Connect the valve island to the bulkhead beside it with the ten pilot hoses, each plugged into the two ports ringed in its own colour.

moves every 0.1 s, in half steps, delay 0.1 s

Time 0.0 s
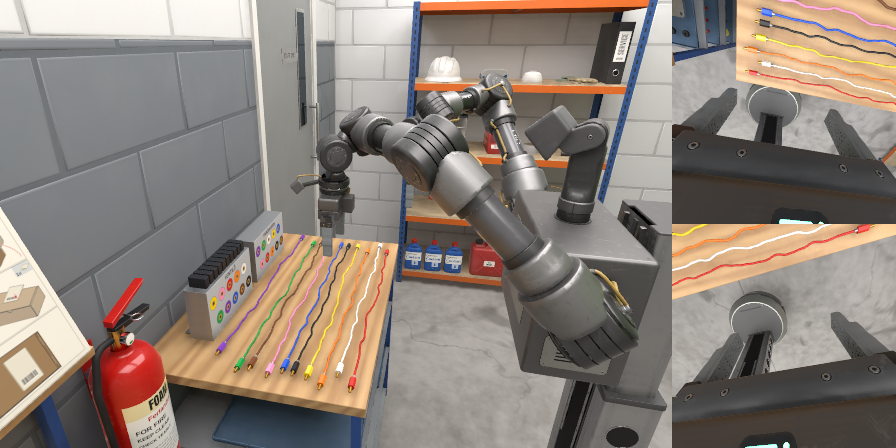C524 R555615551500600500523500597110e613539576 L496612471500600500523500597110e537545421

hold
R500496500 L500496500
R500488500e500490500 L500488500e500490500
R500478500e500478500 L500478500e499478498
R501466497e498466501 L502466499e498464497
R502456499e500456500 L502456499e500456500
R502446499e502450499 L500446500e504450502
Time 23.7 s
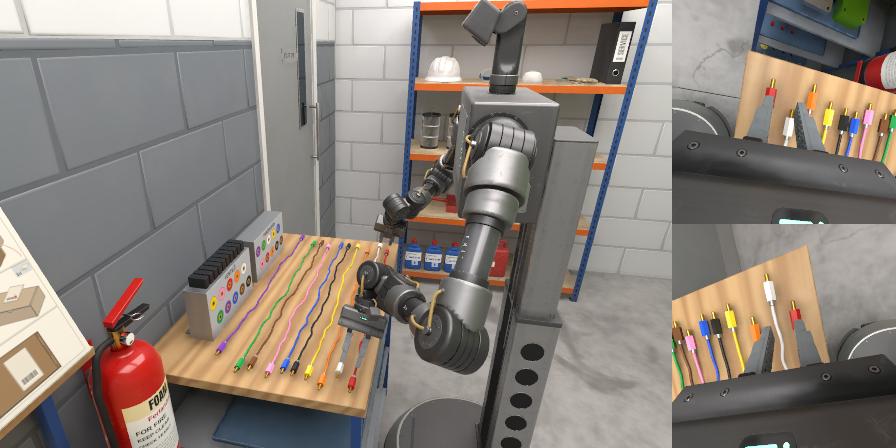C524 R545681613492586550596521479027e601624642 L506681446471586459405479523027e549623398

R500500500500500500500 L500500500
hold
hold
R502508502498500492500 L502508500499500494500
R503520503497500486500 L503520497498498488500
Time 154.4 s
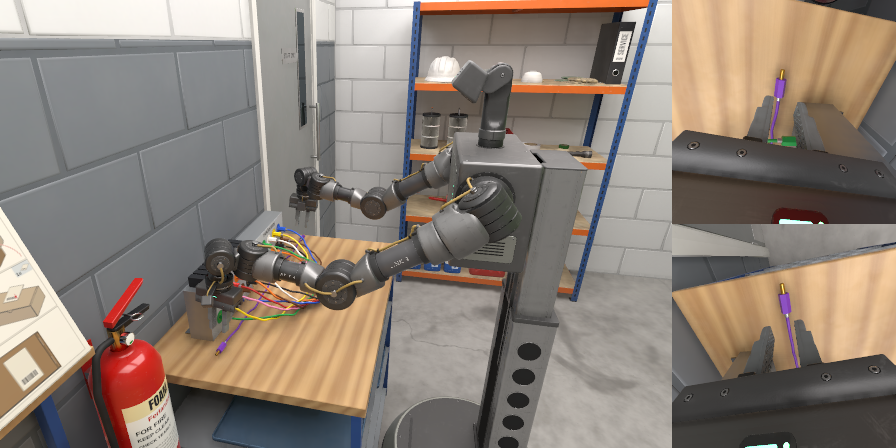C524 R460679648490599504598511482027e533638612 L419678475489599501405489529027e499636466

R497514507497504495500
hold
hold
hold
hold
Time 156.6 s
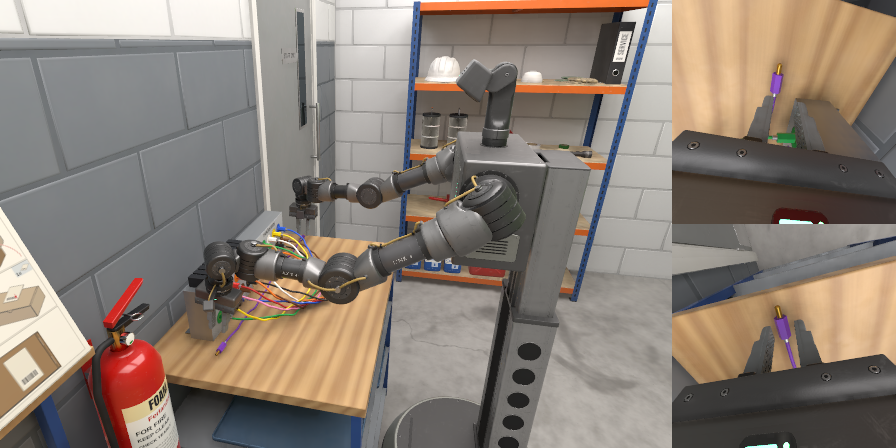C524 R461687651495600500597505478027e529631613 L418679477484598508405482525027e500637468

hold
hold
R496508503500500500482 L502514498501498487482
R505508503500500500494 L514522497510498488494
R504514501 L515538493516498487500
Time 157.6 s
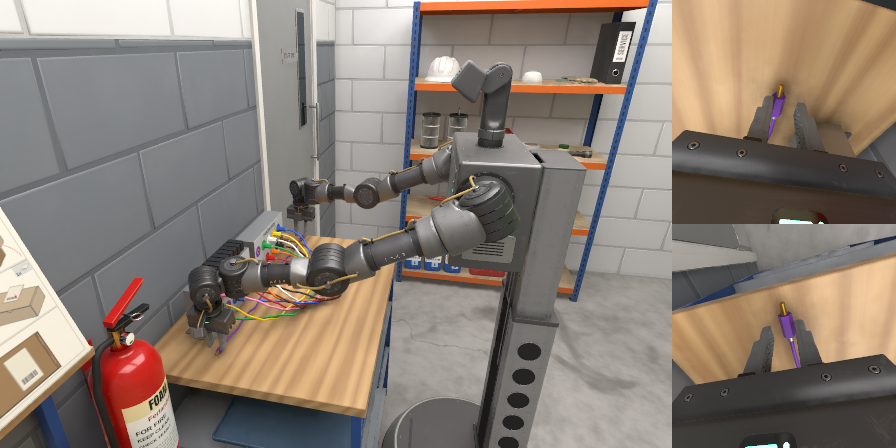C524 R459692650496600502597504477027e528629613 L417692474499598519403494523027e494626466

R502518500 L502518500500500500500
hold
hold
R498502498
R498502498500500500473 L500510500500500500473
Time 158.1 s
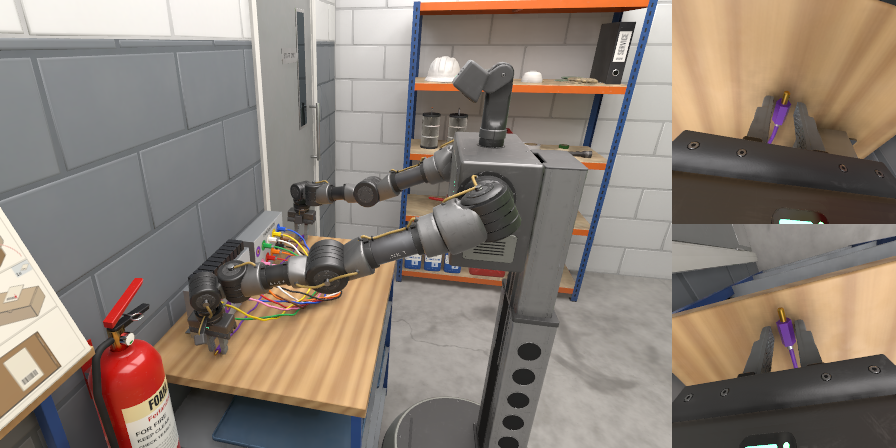C524 R459695651496600502597505477027e528628613 L417695474499598520403495523027e493624464

hold
hold
hold
hold
hold
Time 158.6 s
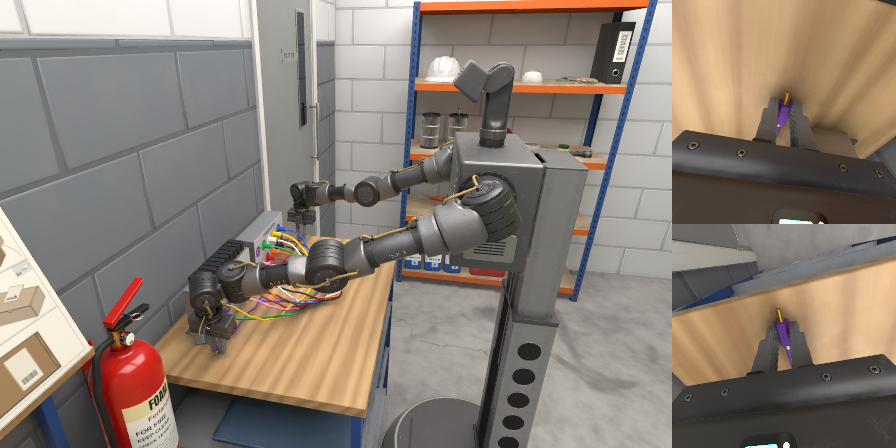C524 R459695650495600502597505477015e528628613 L418695474500598520403495523015e492624464

hold
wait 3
R502502502
R505500503
hold
hold
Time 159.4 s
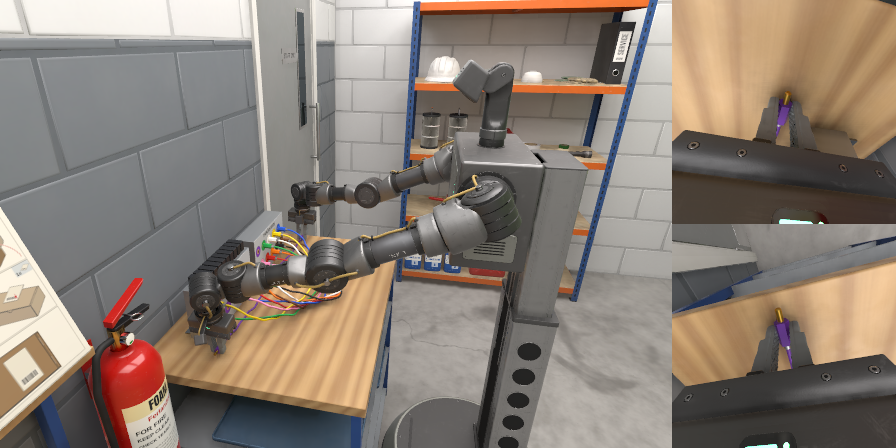C524 R460695651495600502597505477015e528629613 L418695474500598520403495523015e492624464

hold
R510498498 L513504495
R523494495 L527502492500500502500
R541494491 L547500492503500504500
R551494489 L561498491504498507500
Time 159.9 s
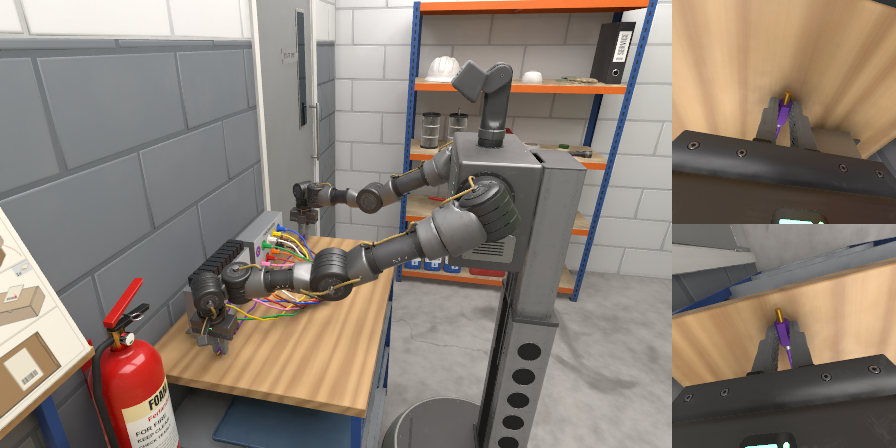C524 R462694650495600502597505477015e531634612 L420695473499598520403494523015e496630466

R557498488 L569498489504498509500
R554500486498498500500 L567498490504500507500
R547502488 L558502492503500505500
R535506493 L544504495
R520506496 L528504496
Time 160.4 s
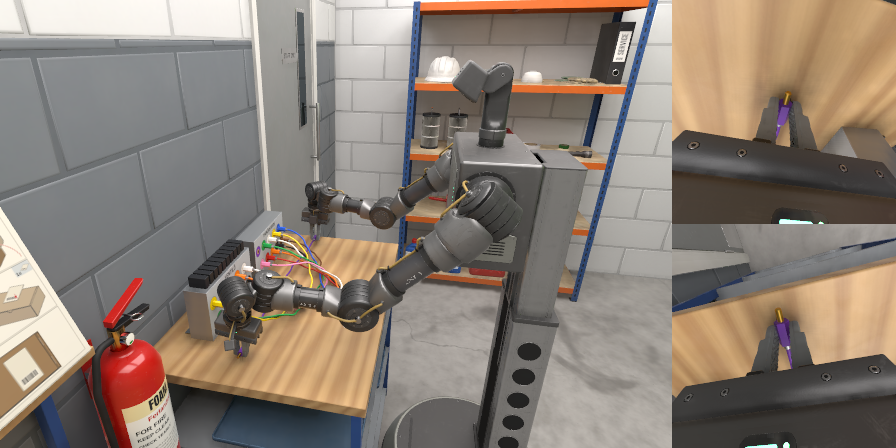C524 R475694647495600501597505478015e544650611 L435694471492597523403487522015e514653464

R508504498500500500512 L512504499500500498512
hold
hold
hold
L504506499500500500500
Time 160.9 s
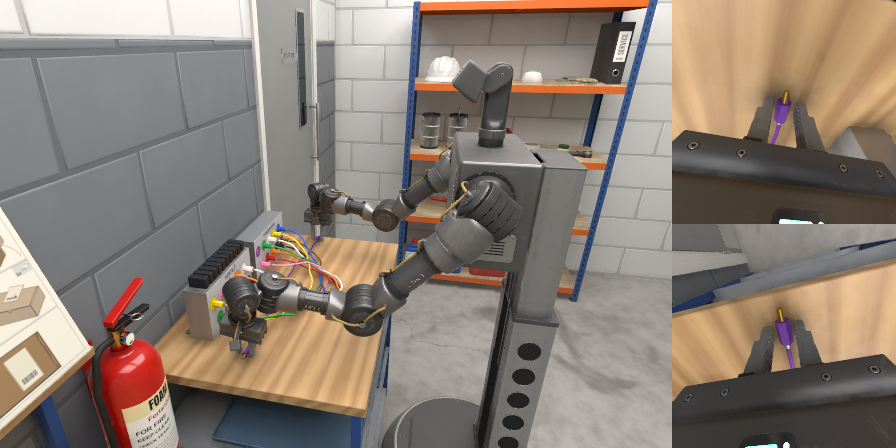C524 R476695647495600501597505478027e545651611 L437694471493597523403488522027e514654464

R500498498505500497500 L504506499492500502500
R500498498511500496500 L504506499482500502500
R500498498519500494500 L502506500471498500500
R502498498525502493500 L502504502465498501500
R502496498527502490500 L502502502462498502500
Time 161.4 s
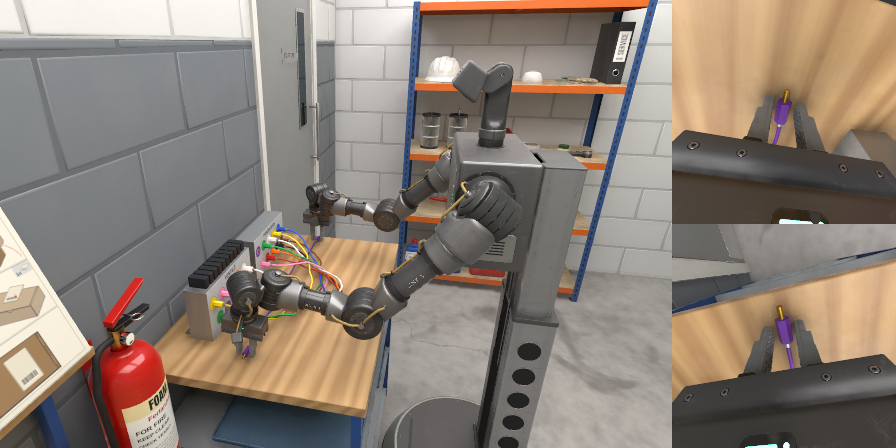C524 R476694647498600510598504478027e546651612 L437694471492599509403490523027e515655462

R500496498527502490500 L503500504460498502500
R500498500527500490500 L503500504459498500500
R500500498527500490500 L501502504460498502500
R500500498527500490500 L501502504460498502500
R500500498527500492500 L500502502462496502500
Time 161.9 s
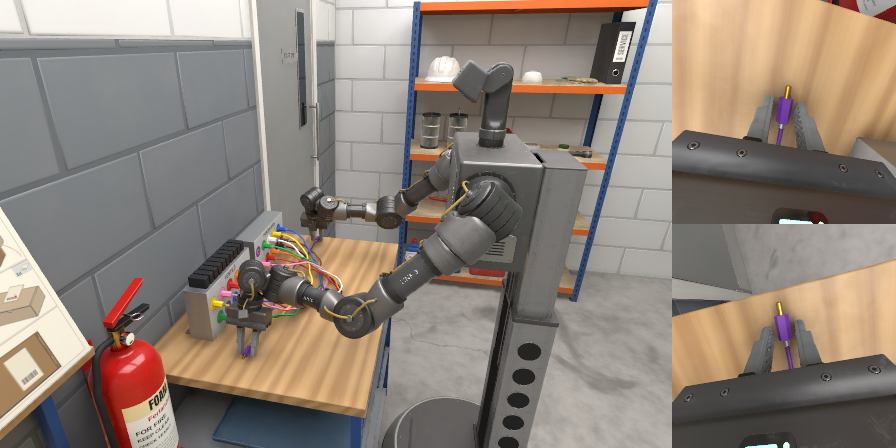C524 R476694646506594532598501478027e547650616 L437694471490596475403496524027e511652456

R499500496521500494500 L500504502467498501500
R500500498517500494500 L500504502474498501500
L501504504484500501500
hold
hold
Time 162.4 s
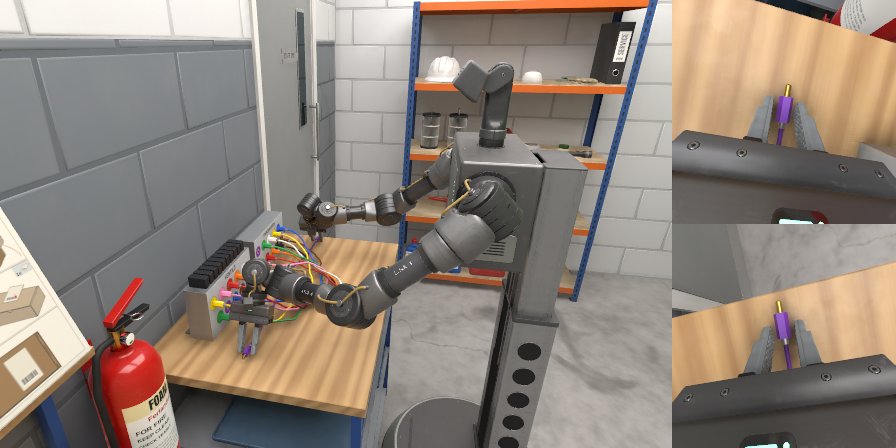C524 R476694646510588546598500478027e546648618 L437694471489588455402499522027e507647457

hold
R498502500500504500500 L504504509497498496500
R496500503502508500473 L505504513497496496473
R496500503 L505502515
hold
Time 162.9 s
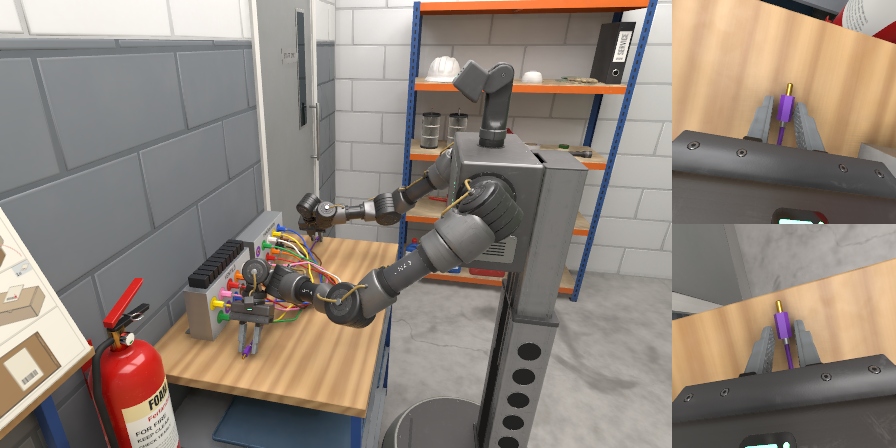C524 R476693646512588546597500475018e545648617 L438694471490588454402500520023e506647458

L500502510500500498500
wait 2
L499502504
hold
R500492500501498504500 L499492506500502502500
R500476500502496512500 L499476506500506510500
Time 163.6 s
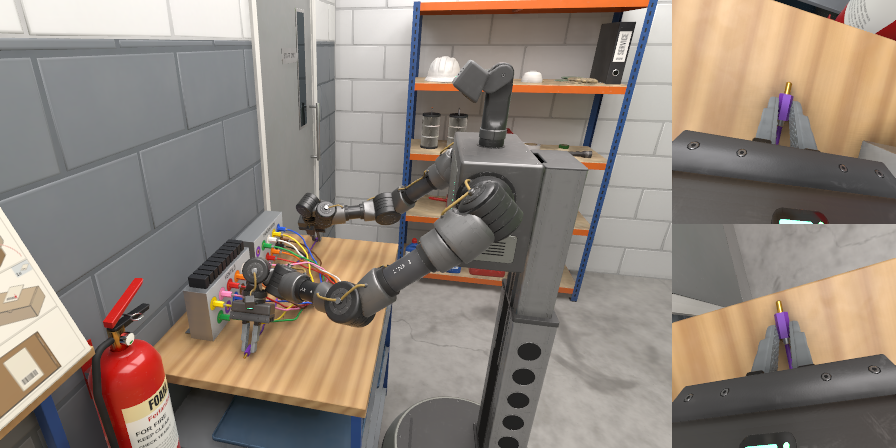C524 R476693646512588546597500475015e544647617 L438694472491588454402500519015e506646458

R500452498507492521500 L502452508502510520500
R501434496508488529500 L504430507502514530500
R502422491511486532500 L504416509505516536500
R502418491511484534500 L504412509505516536500
R499422488511484530500 L502418512505520532500
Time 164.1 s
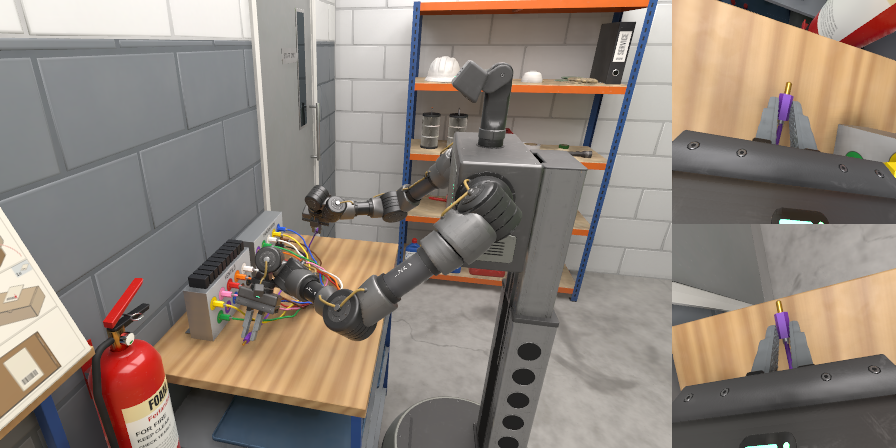C524 R476682645492586551597519483015e553648627 L438682474471585457406482527015e506646445

R498436482509482525500 L502430518501528524500
R491448469508478517500 L499446523499534515500
R484458454508472510500 L497462525495534507500
R477470437506466501500 L495474524494532501500
R472482426507462492500 L495484524493530497500
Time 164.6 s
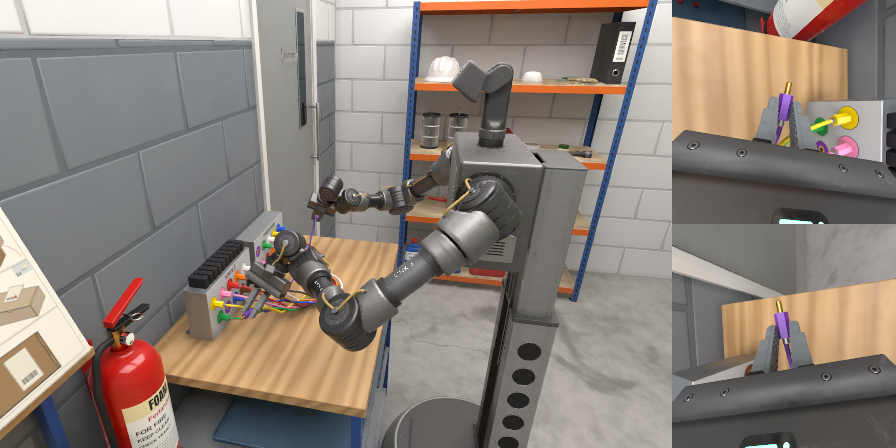C524 R475667639467578553593538501015e559645636 L439667478447578467419466547015e504642434

R469492421506462489500 L495488526495530495500
R469496421505462487500 L495492526492532493500
R471498420505462487500 L496492528492534493500
R471496418505462487500 L494494530490536492500
R471496420505462487500 L494496530490536492500
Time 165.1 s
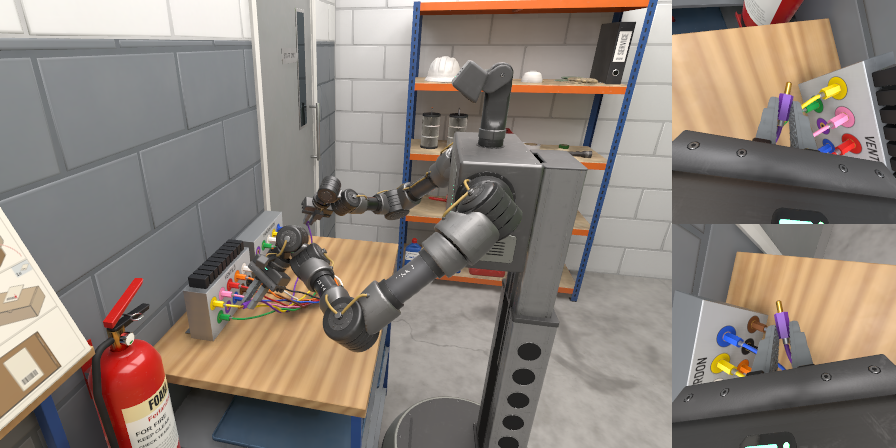C524 R468664621458579546590529533015e553648628 L437664484443579477433472569015e507645437

R471496418503462487500 L494496530490536492500
R471498420503462487500 L494498530490538490500
R471498418505462487500 L494496532490538490500
R471496420505462487500 L494496532490538490500
R472496418506460489500 L496496531490538492500
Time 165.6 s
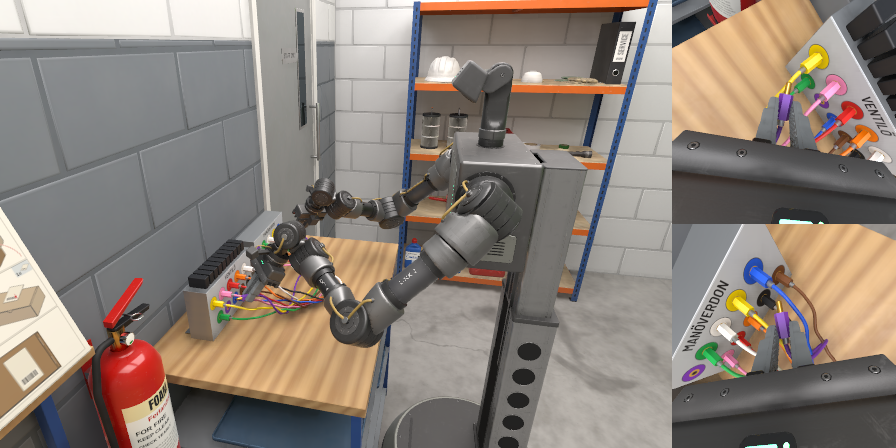C524 R460663601455582535578517561015e546651614 L436663492444582488457483589015e510651446

R472498418506460489500 L496498529490538492500
R472498418506460489500 L496498529490538492500
R471496420506462489500 L496498529490536492500
R473496420504462489500 L496500528491534494500
R471498422504462489500 L495504526492532493500
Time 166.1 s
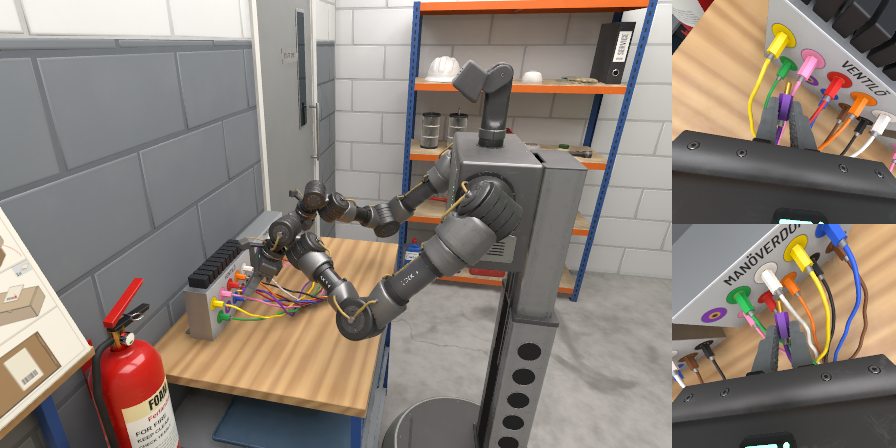C524 R453663582453585524555506584015e540651598 L435663499448585498486494599015e513654456

R472502426504462489500 L495508524493530495500
R473506440505468493500 L492520522493530495500
R478510462503476495500 L488538521493528495500
R482514483502486498500 L488558519495524495500
R485518495500490500500 L486572513498516498500
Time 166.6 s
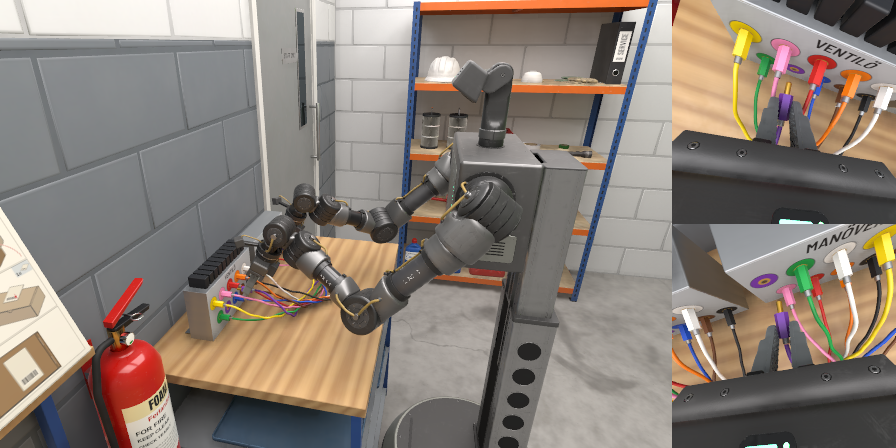C524 R447664566455588514529500596015e536650584 L433667504452588506512500599015e516656466

R486520501500492500500 L487576507500510500500
R486518501500492500500 L489576504500508500500
R488514501500494500500 L490562502
L494536501500502500500
hold
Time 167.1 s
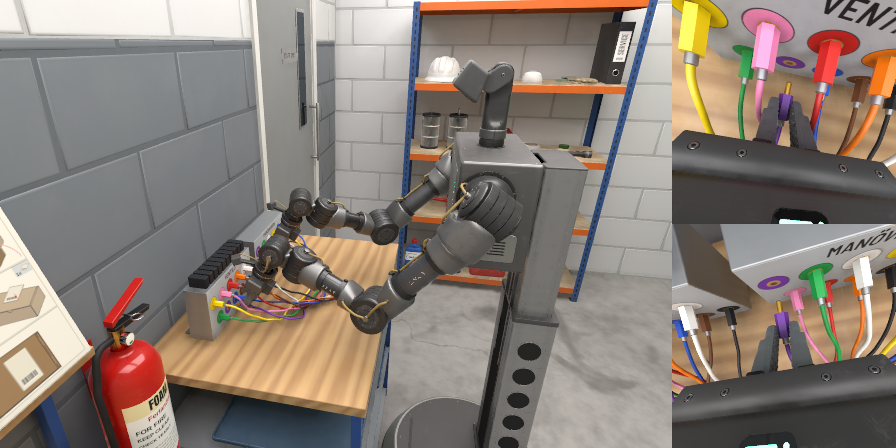C524 R443668565454588511522499598015e536650580 L430682507453588509522501598015e522659471

hold
hold
hold
hold
R494500501 L495508497
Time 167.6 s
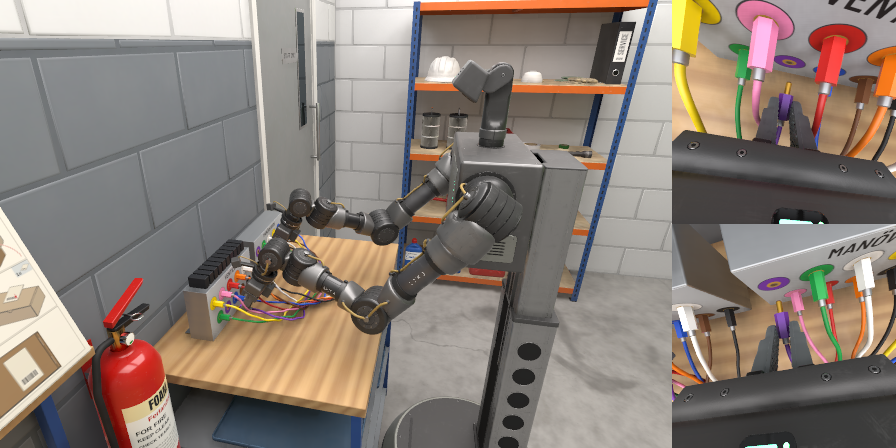C524 R443668566454588511522500598015e536650580 L429683507453588510523501597015e522659471

R484500503 L485508497502498498500
R474498503 L475508497
R466500505 L469508498502498498500
R466500505 L469504500502498500500
R470500504 L474500503
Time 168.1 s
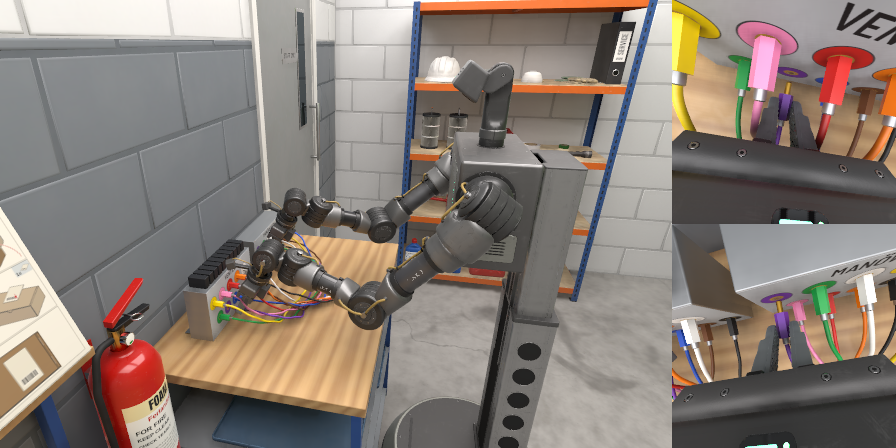C524 R438668567454588511522500598015e534647579 L425685507455589510522500598015e520657473

R475498505 L480498502
R477498505 L482498502
R475498505501500504500 L476498503
R469498507499500506500 L468500505
R465500507500500508500 L462500506501500506500
